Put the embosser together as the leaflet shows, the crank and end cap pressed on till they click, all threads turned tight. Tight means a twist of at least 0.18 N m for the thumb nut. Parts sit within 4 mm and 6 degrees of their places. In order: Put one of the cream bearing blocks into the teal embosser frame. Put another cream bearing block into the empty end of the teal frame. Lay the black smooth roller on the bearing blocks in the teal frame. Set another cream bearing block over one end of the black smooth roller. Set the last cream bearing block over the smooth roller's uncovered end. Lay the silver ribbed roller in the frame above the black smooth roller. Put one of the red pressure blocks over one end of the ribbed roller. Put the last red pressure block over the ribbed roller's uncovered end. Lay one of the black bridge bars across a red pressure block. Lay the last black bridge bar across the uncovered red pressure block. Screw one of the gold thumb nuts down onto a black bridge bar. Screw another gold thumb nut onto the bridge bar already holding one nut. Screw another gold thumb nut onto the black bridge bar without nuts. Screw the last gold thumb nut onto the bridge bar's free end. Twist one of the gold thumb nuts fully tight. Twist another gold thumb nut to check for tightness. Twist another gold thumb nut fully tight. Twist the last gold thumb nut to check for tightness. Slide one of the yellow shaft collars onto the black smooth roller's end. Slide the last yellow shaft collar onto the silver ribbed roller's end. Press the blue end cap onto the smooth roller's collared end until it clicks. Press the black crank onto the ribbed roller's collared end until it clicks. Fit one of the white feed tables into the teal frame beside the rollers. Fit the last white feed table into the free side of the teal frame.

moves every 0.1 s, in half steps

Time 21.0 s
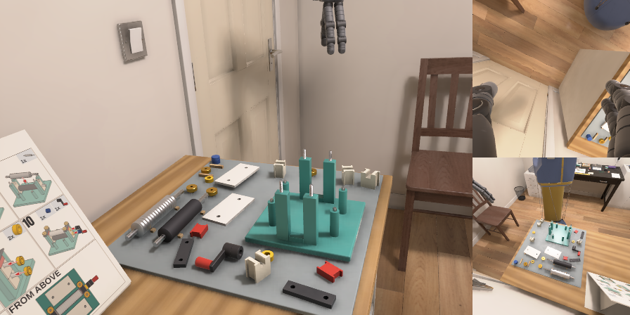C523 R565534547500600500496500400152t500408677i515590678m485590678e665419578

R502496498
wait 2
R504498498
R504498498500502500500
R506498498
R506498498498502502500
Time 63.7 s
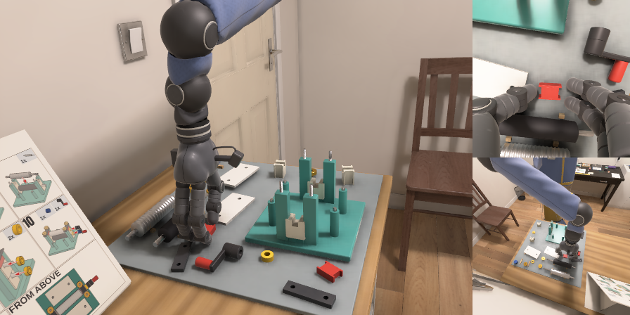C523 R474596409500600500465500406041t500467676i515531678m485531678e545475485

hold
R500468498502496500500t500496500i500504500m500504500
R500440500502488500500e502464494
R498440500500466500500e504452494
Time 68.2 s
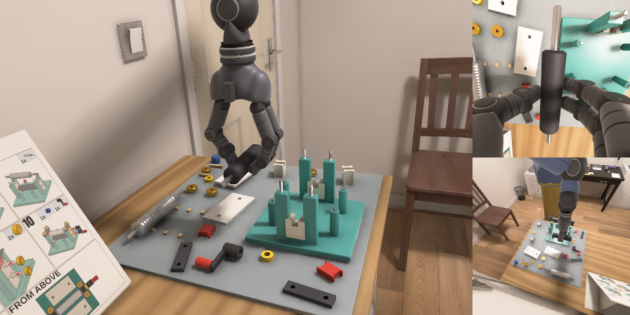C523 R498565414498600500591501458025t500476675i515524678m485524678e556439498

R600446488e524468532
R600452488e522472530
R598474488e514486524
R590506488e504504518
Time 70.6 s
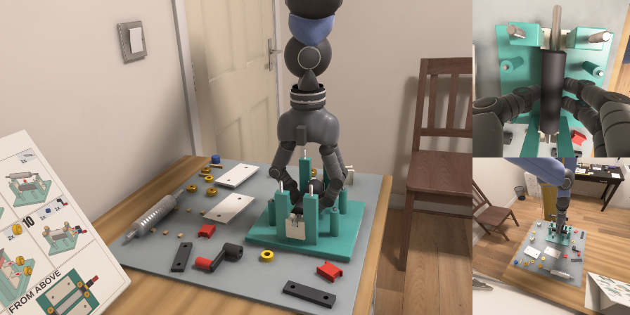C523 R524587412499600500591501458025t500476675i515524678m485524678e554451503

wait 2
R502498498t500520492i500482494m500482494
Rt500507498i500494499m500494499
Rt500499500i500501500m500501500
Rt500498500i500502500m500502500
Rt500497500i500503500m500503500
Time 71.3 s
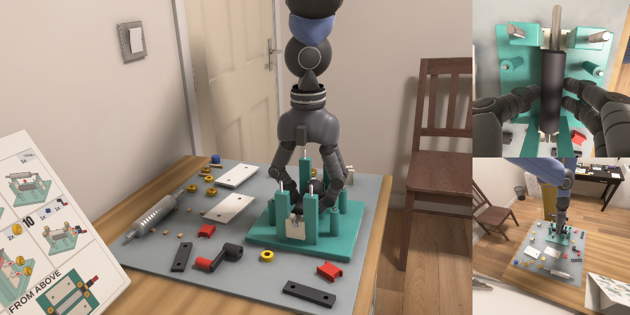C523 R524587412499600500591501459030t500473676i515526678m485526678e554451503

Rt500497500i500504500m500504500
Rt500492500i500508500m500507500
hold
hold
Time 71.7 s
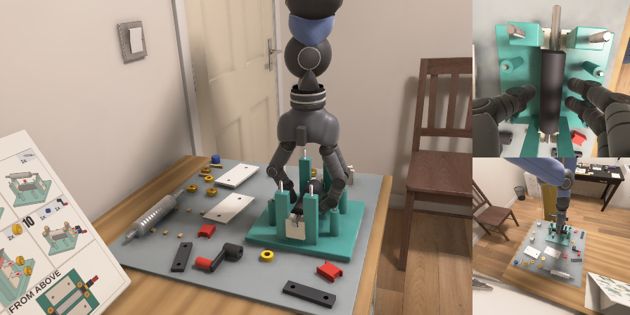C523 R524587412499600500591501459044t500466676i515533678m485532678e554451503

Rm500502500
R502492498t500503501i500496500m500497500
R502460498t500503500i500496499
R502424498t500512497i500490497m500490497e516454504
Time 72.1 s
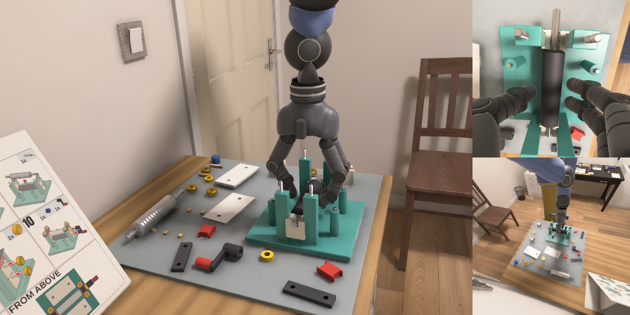C523 R524582412499600500591501459040t500468676i515531678m485530678e555449504

R502400498500498500500t500503499i500497499m500498499e524436506
R506398504502496500500t500511497i500491498m500492498
R522416526502492498500t500496502i500503502m500503502
R540444552500486498500
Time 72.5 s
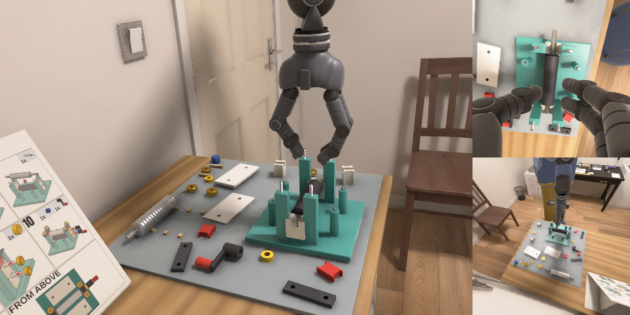C523 R527563416499600500593501463030t500474675i515526677m485526677e562435508

R552480572500484498500e542484578
R558506580500484498500
R562522580502484498500m500501500
R562524578502484500500
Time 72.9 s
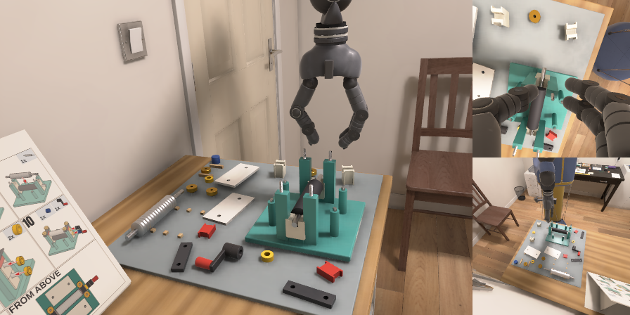C523 R540564433499600500597501475037t500469677i515529678m485529678e571434525

R560528576502484500500e542518576
R558534576500484498500e544522574
R554548568500486498500
R546562558500488498500
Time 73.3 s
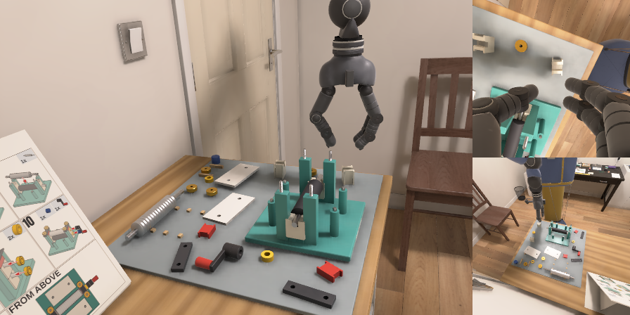C523 R550572447499600500599501485037t500469677i515529678m485529678e580439541

R530568536502490498500
R514562514502492500500e490542508
R504538500e490526500
R502510498e500510504
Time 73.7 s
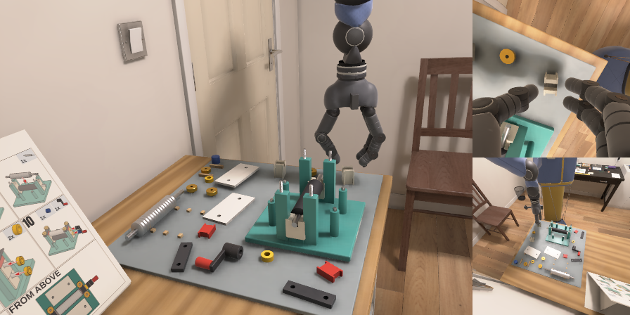C523 R554585453500600500600500491037t500469677i515529678m485529678e579448544

hold
hold
R502514498t500504500i500495500m500495500
R500534498500502500500t500505500e492546508
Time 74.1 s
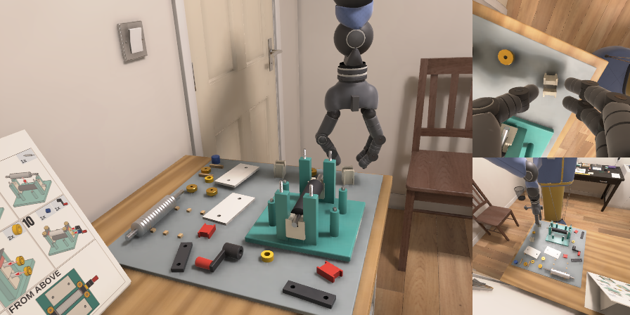C523 R554586453500600500600500490036t500470677i515529678m485529678e579448544

R498540498t500505500i500494500m500495500e492568514
R498532500500502502500t500505500i500494500m500495500e498552516
R502516500t500505500i500495500m500495500e500526506
Rt500505500i500494500m500495500
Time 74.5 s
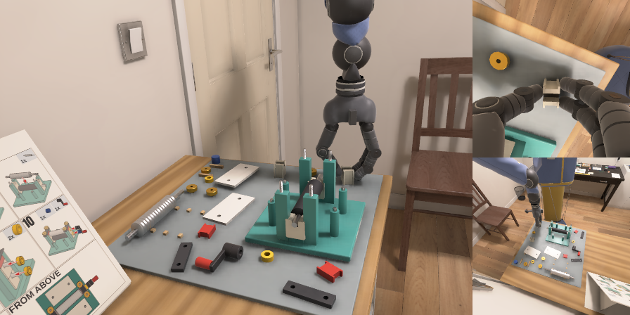C523 R554594453499600500599501489021t500477677i515521678m485522678e578458545

Rt500505500i500494500m500494500
R502498496t500504499i500497499m500497499
Rt500511496i500492497m500492497
Rt500518492i500487494m500487494
Rt500519491i500485494m500486494
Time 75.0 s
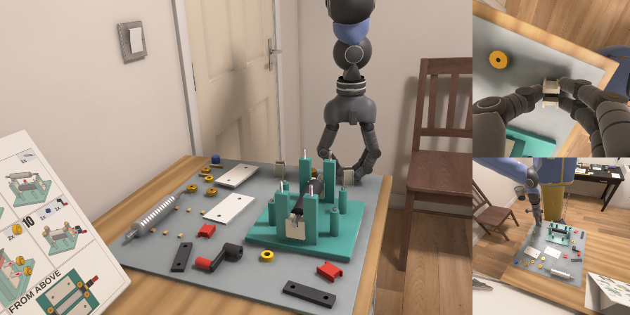C523 R554594453499600500599501489018t500479677i515519678m485520678e577458545

Rt500520492i500484494m500485495
R502490498502498500500m500485495
R500462496502492500500
R496434492500484500500
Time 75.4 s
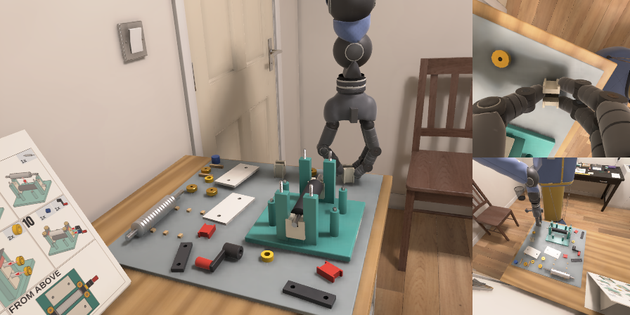C523 R554591453499600501600501492017t500479676i515519678m485519678e578456545

R488424482500472500500
R480430472500460500500e500452480
R468434460500452500500e492448468
R460434454500446500500
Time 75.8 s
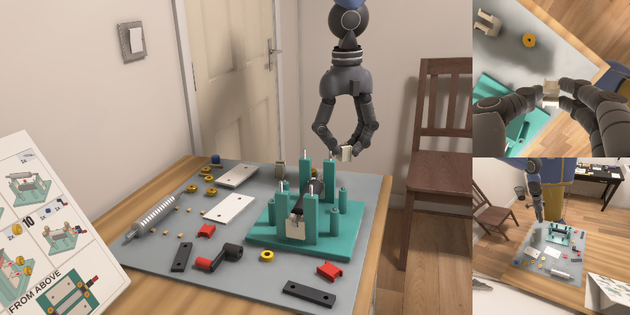C523 R549575447499600500598501519017t500479676i515519678m485519678e578445541

R458432448500442498500
R456430446500442498500
R458436450500442500500
R462450454500440502500e488462456
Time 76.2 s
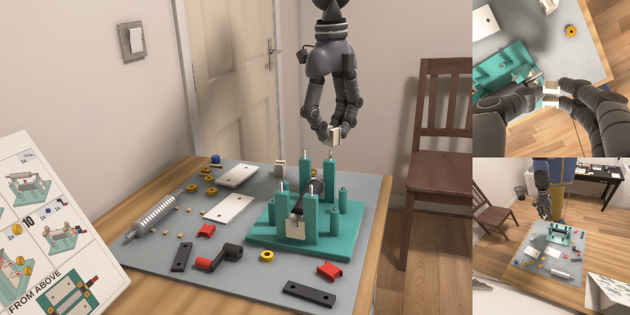C523 R539561437500600500581500559017t500479676i515519678m485519678e574435531

R464468456500438502500
R468488460500442500500
R478520472500452500500
R490544486500466500500
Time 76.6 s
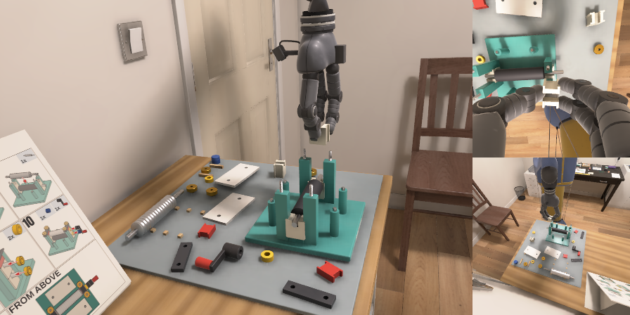C523 R532559429500600500549500587017t500479676i515519678m485519678e570432522

R498534496498484502500
R502510498498496502500
hold
hold
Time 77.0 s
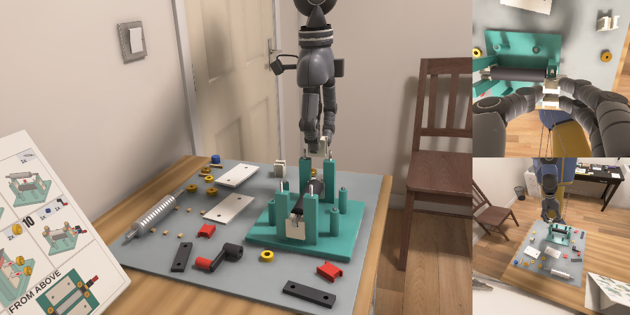C523 R531564429500600499542501591017t500479676i515519678m485519678e569435521

R502506498
R500516500500502500500e496510500
R502518500
R502512498
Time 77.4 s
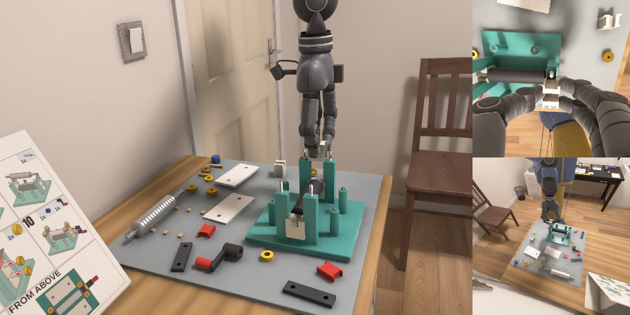C523 R531567429500600499543500590017t500479676i515519678m485519678e568436521

hold
R502500498
hold
hold
R502528496
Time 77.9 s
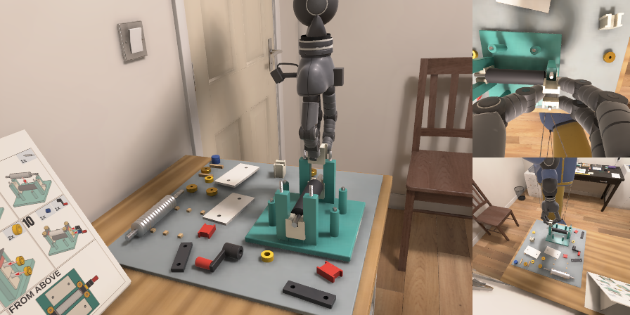C523 R531568429500600499543501590017t500479676i515519678m485519678e568436521

R502554496
R502552496
R502532496
R504514498
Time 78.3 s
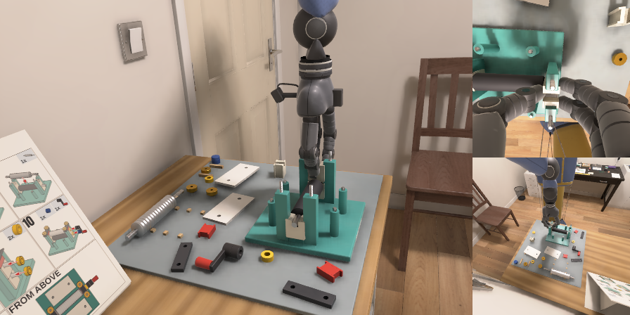C523 R531578429500600499543500590017t500480676i515519678m485520678e564443520

hold
hold
R502498498
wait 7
Rt500518493i500485495
Rt500509497i500493498m500493498
Rt500499500i500500501m500501500
Rt500498500i500502500m500502500
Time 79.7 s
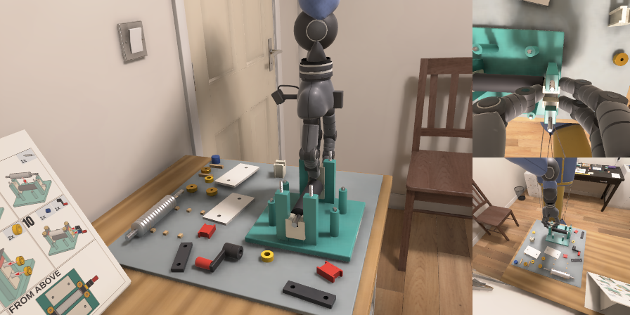C523 R531578429500600499543501590020t500478677i515520679m485521678e564443520

Rt500498500i500503500m500503500
Rt500497500i500504500m500503500
Rt500493500i500507500m500506500
Rt500494500
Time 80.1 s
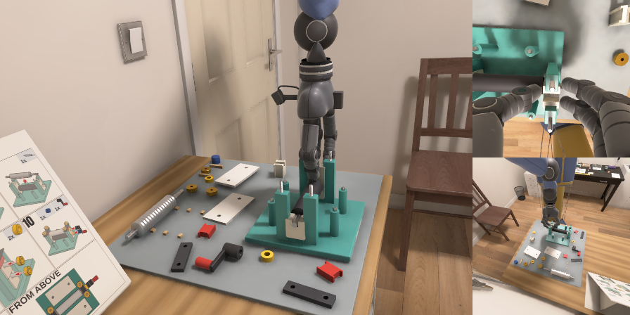C523 R531579429500600499543501590030t500472677i515526679m485525678e564444520

Ri500504499
R502490496t500498500i500503500m500503500
R502458496i500502500
R500426500500502500500t500499500
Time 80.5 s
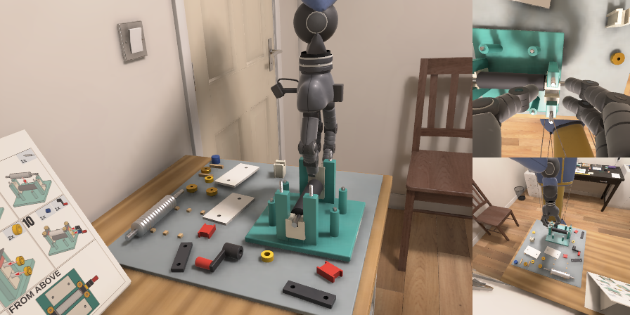C523 R531573428500600499543501590037t500470677i515529678m485529678e565442520

R498414510502522500500
R494424522502542500500e528466524
R488460536500556500500e524490532
R482496544500564498500e516516538
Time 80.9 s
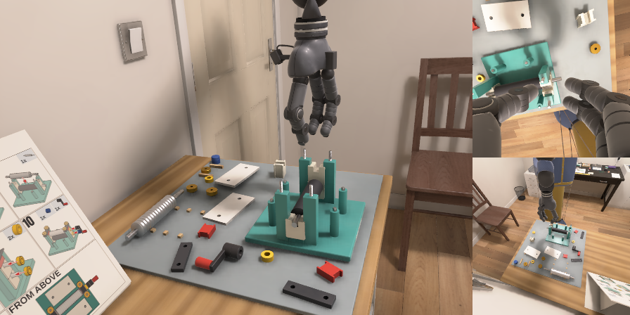C523 R530561433499600499566501575037t500469677i515529678m485529678e571435526

R480524552500566498500e510536538
R478536558502566500500e510542542
R476546566502568500500e510548544
R474554574502568500500e512552546
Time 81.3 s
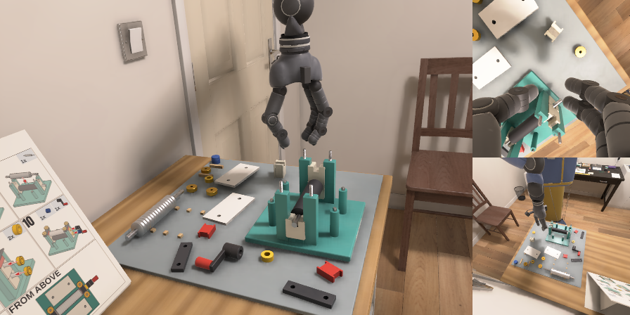C523 R524568446500600500594500534037t500469677i515529678m485529678e574443534

R472558578502566500500e514556546
R472556576500566502500e518550544
R474552570500564502500e516548538
R478546564502556500500
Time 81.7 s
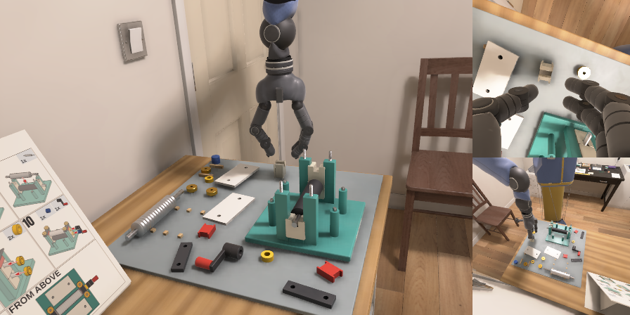C523 R518583465501600499598499479037t500469677i515529678m485529678e578453544

R488526538502532500500
hold
R502496496
R502496496502500502500
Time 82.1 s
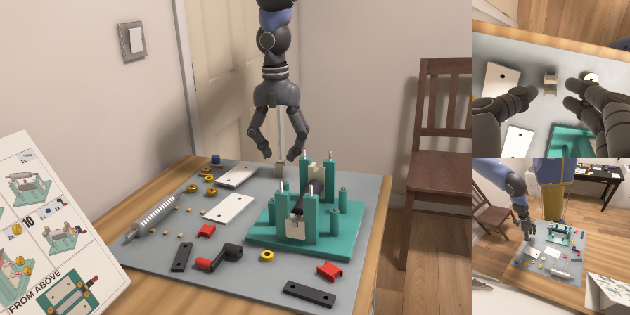C523 R516585468501600500595500470037t500469677i515529678m485529678e579456546

hold
hold
R500516498t500505500i500495500m500495500
R500532498i500494500m500494500
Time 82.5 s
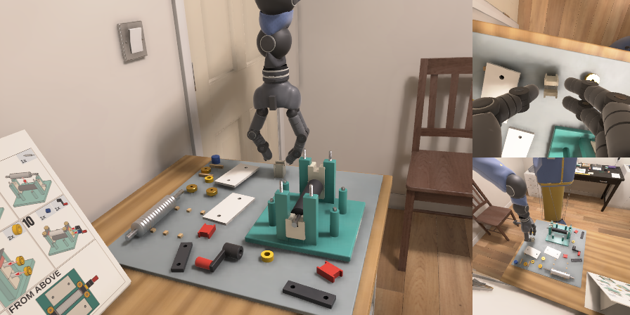C523 R516586469500600500595500470036t500470677i515528678m485528678e578457546

R500536498t500505500i500494500
R500530498t500505500i500494500m500494500
R502518496t500505500i500494500m500494500
Rt500505500i500494500m500494500
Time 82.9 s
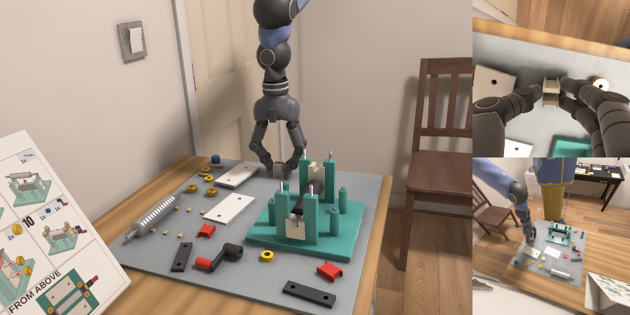C523 R516594468500600501595500470021t500477677i515520679m485520679e576461545

R502496498500500502500t500501500i500498500m500498500
Rt500508497i500495498m500495498
R502498498t500515494i500489496m500489496
Rt500520491i500485494m500485494
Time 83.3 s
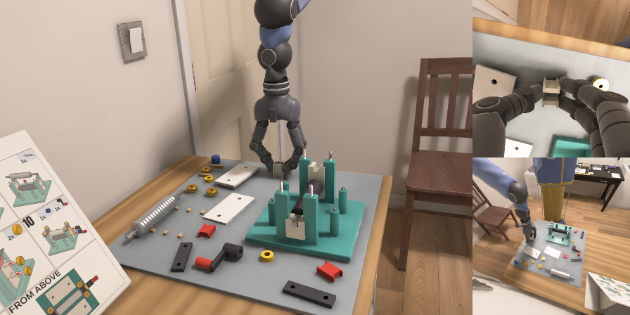C523 R516594469500600500595501470018t500478677i515519678m485519678e577461545

hold
Rt500519492i500484494m500484494
R502490498
R502460498e508480504
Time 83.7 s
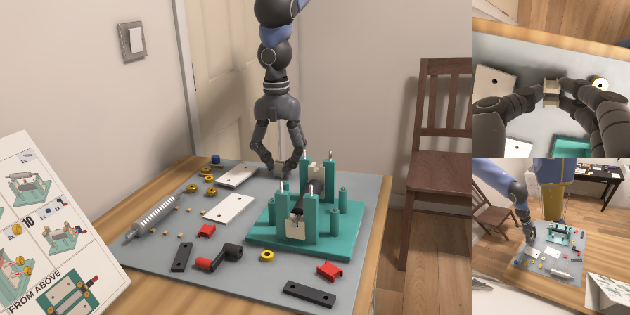C523 R516592468500600500595500470017t500479676i515519678m485519678e577461545

R502424496500498500500e514458504
R502402486500488500500e514448500
R502402474500476500500e506448488
R502420454500466498500
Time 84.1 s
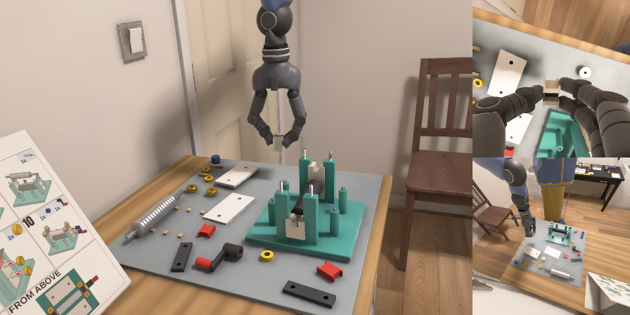C523 R516575466499600500598501479017t500479676i515519678m485519678e580450545

R502440434502460498500
R500456418502454500500
R502464406500448500500e464472436
R504468402500450500500e464472432
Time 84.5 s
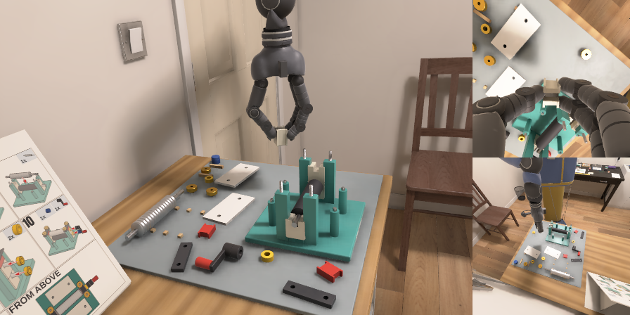C523 R516565449499600501599500513017t500479676i515519678m485519678e573442534

R504470398500454500500e462474426
R504472396500454500500e464478424
R504470396500454500500e466478422
R504470396500456500500e470480422
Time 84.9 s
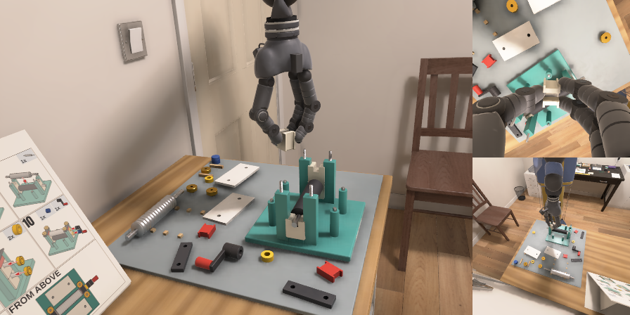C523 R516559427500600501588500547017t500479676i515519678m485519678e565436516

R502470398498456500500e474476420
R504476400498450500500e476480422
R504480406500446500500
R504500414500450500500
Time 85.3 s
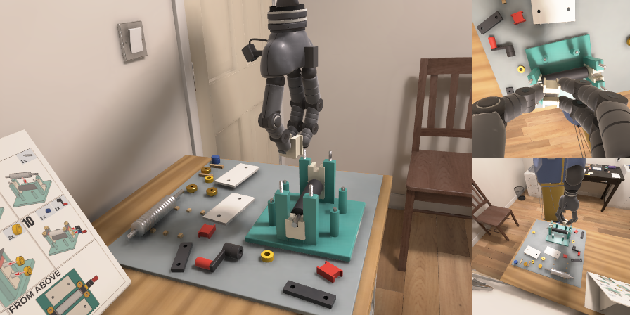C523 R516554406500600501565500576017t500479676i515519678m485519678e560430498

R502518424498458500500
R502542450498466500500
R504554474500476500500
R502538490500488500500
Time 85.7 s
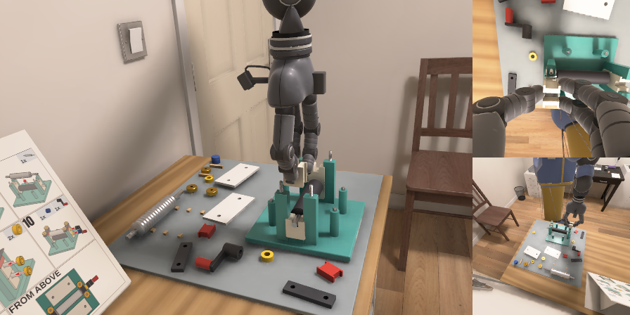C523 R516562395500600501543499590017t500479676i515519678m485519678e555434487

hold
R504496498498500502500
R504496498
hold
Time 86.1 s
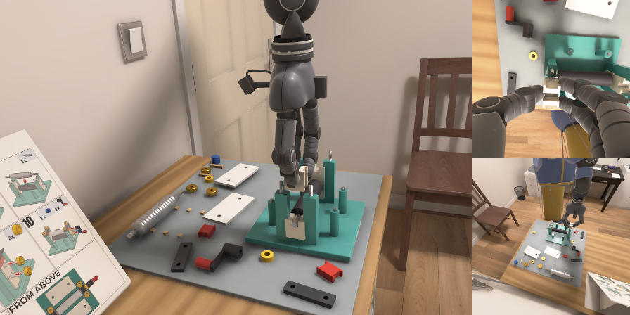C523 R516564394500600500542500591017t500479676i515519678m485519678e554435487

hold
hold
hold
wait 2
R500508498504500498500e496502480
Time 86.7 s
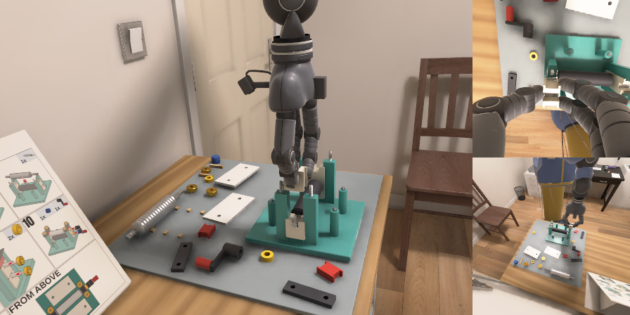C523 R516564394500600500542500591017t500479676i515519678m485519678e554435487

R500518496508500496500
R502518496506500496500
R502512498
hold
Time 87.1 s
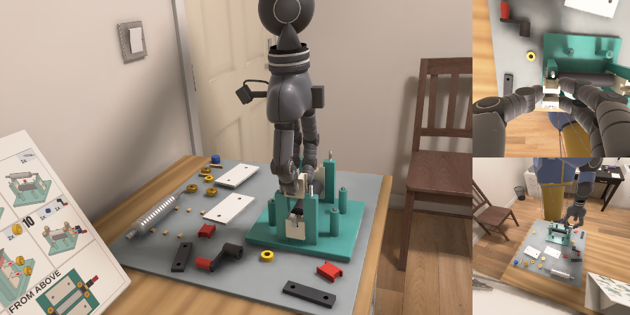C523 R516567394502600503542496591017t500479676i515519678m485519678e553436483

R504506502
R502506500
hold
hold
